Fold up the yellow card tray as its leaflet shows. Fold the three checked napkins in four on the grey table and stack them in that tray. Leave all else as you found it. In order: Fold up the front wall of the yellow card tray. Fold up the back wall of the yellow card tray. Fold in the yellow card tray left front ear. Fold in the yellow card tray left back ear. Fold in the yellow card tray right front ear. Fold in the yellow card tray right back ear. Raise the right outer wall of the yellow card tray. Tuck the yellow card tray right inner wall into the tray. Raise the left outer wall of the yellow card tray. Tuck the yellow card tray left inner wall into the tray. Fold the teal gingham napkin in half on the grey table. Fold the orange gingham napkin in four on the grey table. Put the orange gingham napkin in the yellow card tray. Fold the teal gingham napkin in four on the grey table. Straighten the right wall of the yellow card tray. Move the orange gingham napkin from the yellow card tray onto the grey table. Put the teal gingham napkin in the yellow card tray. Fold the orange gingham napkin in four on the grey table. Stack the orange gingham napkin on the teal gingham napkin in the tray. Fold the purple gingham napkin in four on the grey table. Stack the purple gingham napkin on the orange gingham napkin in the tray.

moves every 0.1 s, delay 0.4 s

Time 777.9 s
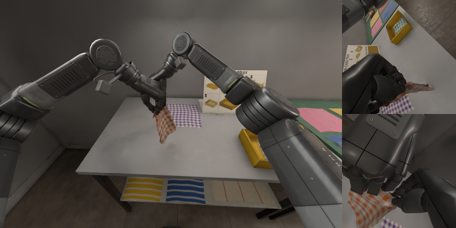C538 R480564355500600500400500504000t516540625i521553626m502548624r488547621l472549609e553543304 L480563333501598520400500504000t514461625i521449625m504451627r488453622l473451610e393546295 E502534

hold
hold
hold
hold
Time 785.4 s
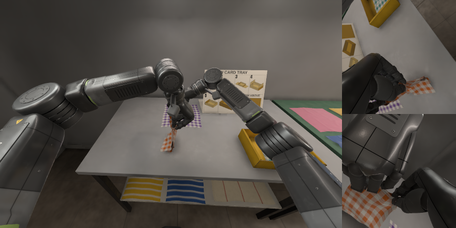C538 R498582353466594497407466490000t516541625i521553626m502548624r488547621l472549609e576569299 L500582331464592517407465490000t514461625i521449626m504450627r488453622l473451610e420541306 E502534

R514506499501502497500 L513505499500502497500
R513505499500502497500 L512505498500502497500
R513505498500502498500 L511505498500502497500
R510503498 L509504498501502498500
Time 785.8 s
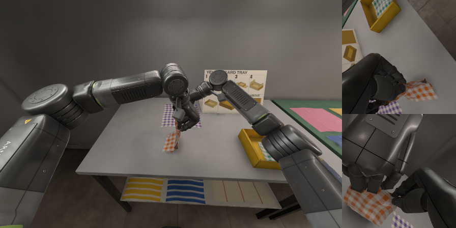C538 R503584353469595497405469492000t516541625i521553626m502548624r488547621l472549609e580570297 L505584331468593518405468492000t514461625i521449626m504450627r488453622l473451610e423542307 E502534

R507502499500501499500 L507502499
R503500499
L500500499500500499500
hold
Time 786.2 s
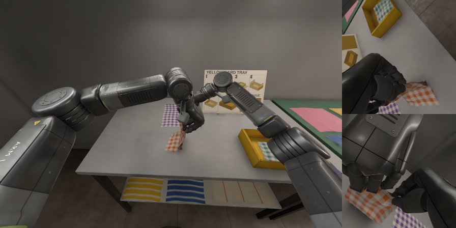C538 R510587352473596499404473495000t516541625i521553626m502548624r488547621l472549609e584571295 L511587331472594519404473495000t514461625i521449626m504450627r488453622l473451610e426544308 E502534

hold
hold
hold
hold
